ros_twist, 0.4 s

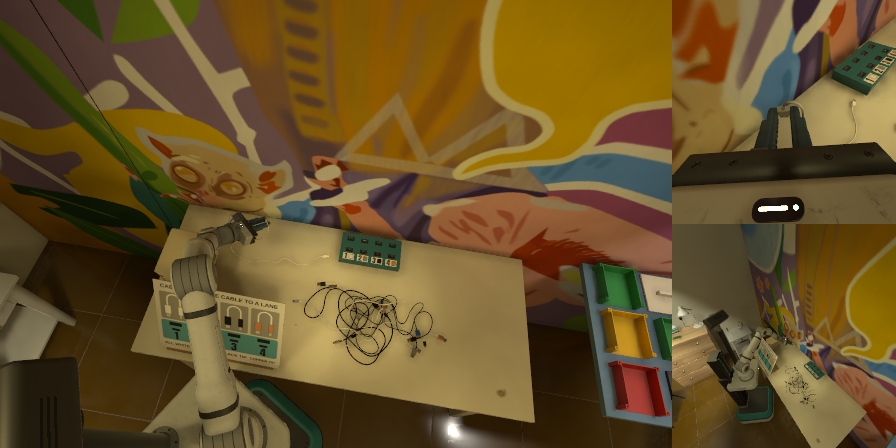R 615 424 910, 88 -20 -44, -22 -98 0, 14. Base. Camera 173 -166 2194, 41 26 -87, 62 -78 6

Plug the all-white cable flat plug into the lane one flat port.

twist: {linear: {x: 0.036, y: -0.089, z: -0.236}, angular: {x: 0.00, y: 0.04, z: -0.09}}
gripper: {position: 0.000}
cmd_vel: {linear: {x: 0.000, y: 0.000}, angular: {z: 0.000}}
